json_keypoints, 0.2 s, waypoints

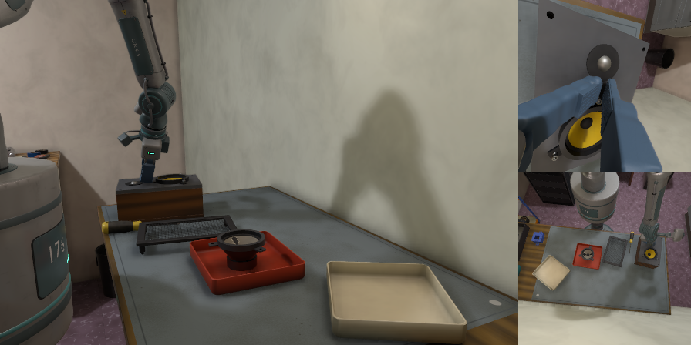R 259 522 910, -20 44 -88, 0 89 45, 6. Base. Camera 365 -644 1140, 18 96 -19, 98 -19 -2
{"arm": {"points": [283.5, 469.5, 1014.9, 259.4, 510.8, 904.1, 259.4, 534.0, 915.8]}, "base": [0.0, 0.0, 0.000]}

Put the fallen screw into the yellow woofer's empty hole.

{"arm": {"points": [282.7, 469.5, 1014.6, 258.6, 508.0, 902.3, 258.6, 536.6, 916.8]}, "base": [0.0, 0.2, 0.000]}
